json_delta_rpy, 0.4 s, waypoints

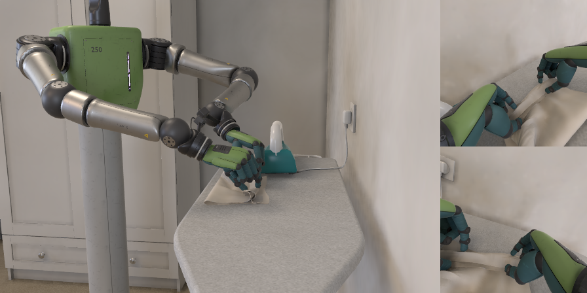R 760 32 916, 14 45 -88, 84 42 34, 11, tips 15 29 124, 15 65 125, 7 44 71, -10 41 64, -22 40 58. L 674 111 913, 35 -22 -91, -88 -42 -23, 11, tips 15 -28 124, 15 -65 126, 6 -43 74, -10 -40 65, -22 -39 59. Camera 1581 -724 1219, -76 62 -18, 63 78 -1

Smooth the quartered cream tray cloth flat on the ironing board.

{"right": {"position": {"x": -6.2, "y": -7.0, "z": 20.4}, "grip": 0.12, "thumb": {"thumb_x": 0.1, "thumb_y": -0.7, "thumb_z": 0.1}, "index": {"index_x": -0.2, "index_y": 1.2, "index_z": -0.3}, "middle": {"middle_x": -0.1, "middle_y": -0.2, "middle_z": 3.1}, "ring": {"ring_x": 0.0, "ring_y": -0.3, "ring_z": 1.2}, "little": {"little_x": 0.0, "little_y": 0.0, "little_z": 1.0}}, "left": {"position": {"x": -5.5, "y": -6.6, "z": 21.6}, "grip": 0.12, "thumb": {"thumb_x": 0.3, "thumb_y": 0.7, "thumb_z": 0.1}, "index": {"index_x": -0.2, "index_y": -0.7, "index_z": 0.0}, "middle": {"middle_x": 0.1, "middle_y": -0.4, "middle_z": 0.4}, "ring": {"ring_x": 0.0, "ring_y": -0.3, "ring_z": 1.3}, "little": {"little_x": 0.3, "little_y": -0.2, "little_z": 1.1}}}
